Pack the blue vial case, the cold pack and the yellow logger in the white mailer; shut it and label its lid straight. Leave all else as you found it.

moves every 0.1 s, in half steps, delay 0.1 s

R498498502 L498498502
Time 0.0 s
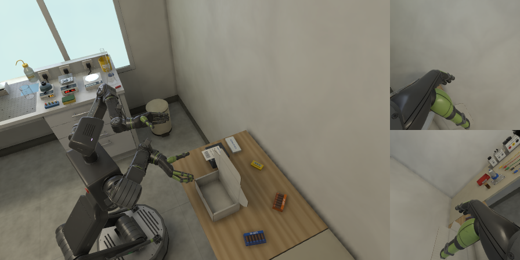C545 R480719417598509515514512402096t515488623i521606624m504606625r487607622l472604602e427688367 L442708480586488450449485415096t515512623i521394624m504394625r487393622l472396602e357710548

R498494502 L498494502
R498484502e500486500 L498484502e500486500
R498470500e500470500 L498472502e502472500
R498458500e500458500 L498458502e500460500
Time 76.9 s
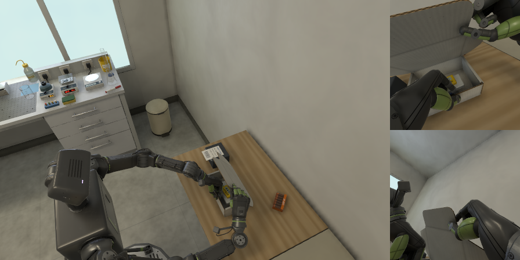C545 R528753409490523597527407525000t524546620i516559627m506545563r490543556l478542551e463773326 L513786416515590460406500465000t515459624i517447625m507455563r490457556l478459551e414757460

R483474487491500529500t493483504i499511499m500499504r500499504l500499503e501504457
R487480480492500523500i499509498m500499508r500498507l501498505
R491482469493500519500t496495501r500499504l500500503
R495486453493500521500t498498500i500501499m500500506r500500503l500500503
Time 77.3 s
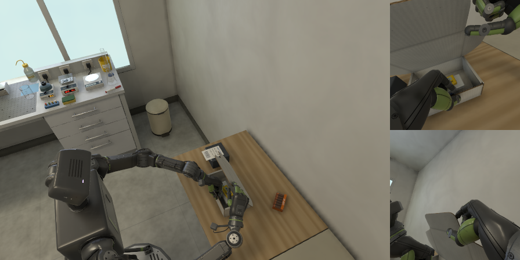C545 R526749406485528595546417532013t518529624i515571625m506543568r490541560l478540554e462775316 L512786416515590460406500465000t515459624i517447625m507455563r490457556l478459551e414757461

R498488444492500523500i500498500m500500502r500500502l500500503
R499490463494500515500i501496501m500500502r500500502l500500502
R497496487t499499500i500496501r500500502l501500501
Ri500496501r500500502l501500501
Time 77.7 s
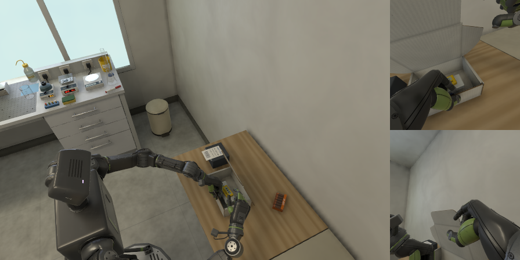C545 R525747396481531593557426536015t516527624i515571625m507543573r490541564l478540558e462774304 L512786416515591460406500465000t515459624i517447625m507455563r490457556l478459551e414757461

hold
R501492502r500499501l500499501
R522462510501500496500
R542434521504500493500
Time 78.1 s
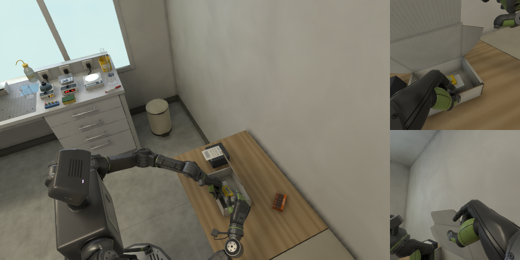C545 R526747396481531593557426536014t515527624i515568626m507543574r490541566l479540559e463773304 L512786416515590460406500465000t515459624i517447625m507455563r490457556l478459551e414757461

R540442529
R525472531
R508494533
R495504536
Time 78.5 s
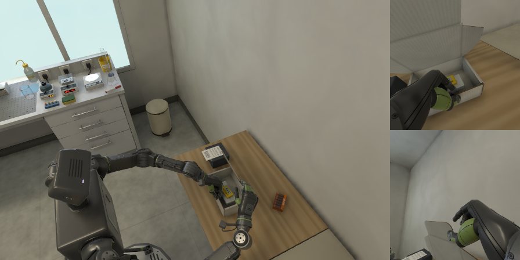C545 R534737403481530594555424535014t515526624i515568626m507543574r490540566l478539560e470766314 L512786416515590460406500465000t515459624i517447625m507455563r490457556l478459551e414757461

R489508536
R489508534
R492506525
R494504517
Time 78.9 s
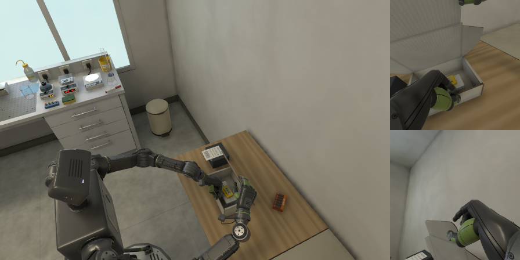C545 R533739409482530594555424535014t515526624i515568626m507543574r490540566l478539560e470766317 L512786416515590460406500465000t515459624i517447625m507455563r490457556l478459551e414757461

hold
hold
Rt500503501i501494500
hold
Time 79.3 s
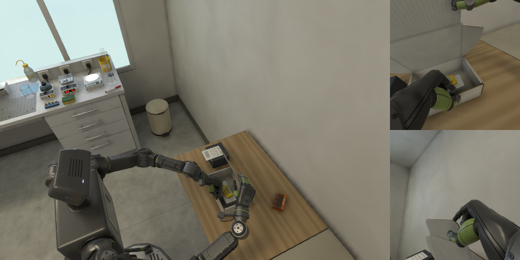C545 R532740412482530594555424535014t515526624i515568626m507543574r490540566l478539560e470767319 L512786416515590460406500465000t515459624i517447625m507455563r490457556l478459551e414757461

Rt499504500i500494500
Rt500506500i500494500
Rt500506500i500494500
Rt500505500i501494500
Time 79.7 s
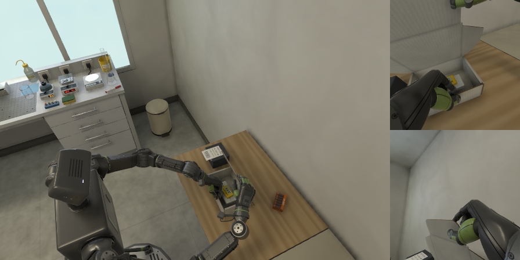C545 R532740411482530594555424535006t515531625i516560626m507543574r490540566l478539560e470767319 L512786416515590460406500465000t515459624i517447625m507455563r490457556l478459551e414757461

Rt500506500i501494500
Rt500506500i501494500
R494498500500500498500t500506499
R485504496504500485500t500508497i501490496r500500499
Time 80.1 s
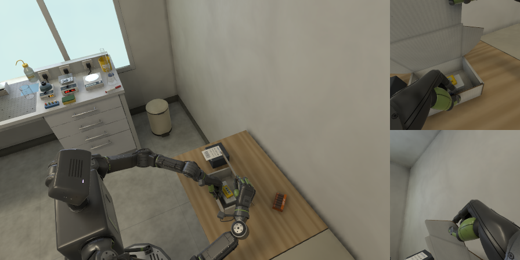C545 R532740411482530594555424535000t515537625i516555627m507543574r490540566l478539560e470767319 L512786416515590460406500465000t515459624i517447625m507455563r490457556l478459551e414757461

R475510494510500470500t502522491i504478490m500500498r500500497l501501498e481522510
R470514490513500464500t504534482i507468481m500500497
R470516490513500464500t503537480i507467479m500500497r500500497l501500497
R477514492513500464500i507466480m500500497r500500497l500500498 Lt501481492i504523489
